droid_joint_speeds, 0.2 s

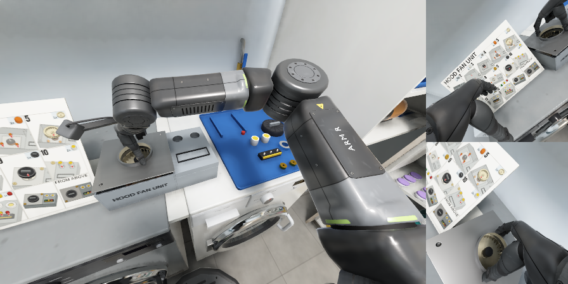R joints 117 14 -96 98 75 -67 67, 500 79 122, -1 2 -100, 91 41 0, 89, tips 14 -5 125, 24 98 126, 6 99 126, -10 43 56, -22 42 51. L joints 124 100 -74 124 97 -92 20, 332 422 204, 0 0 -100, -100 9 0, 96, tips 15 12 123, 21 -106 124, 4 -106 125, -13 -107 122, -28 -104 102. Torso joints 202. Base. Head -20 35. Camera 144 -27 443, 68 -28 -67, -34 -94 5

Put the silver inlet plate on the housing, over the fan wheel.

[-0.02, -0.01, -0.01, 0.00, -0.02, 0.01, 0.01, 0.23, 0.002, -0.005, 0.000, 0.000, 0.000, 0.000, 0.000, 0.000, 0.000, 0.000, 0.000, 0.000, 0.000, 0.000, 0.000, 0.00, 0.00, 0.00, 0.00, 0.00, 0.00, 0.00, 0.00, 0.000, 0.000, 0.000, 0.000, 0.000, 0.000, 0.000, 0.000, 0.000, 0.000, 0.000, 0.000, 0.000, 0.000, 0.000, 0.000, 0.000, 0.000, 0.00, 0.00, 0.00]
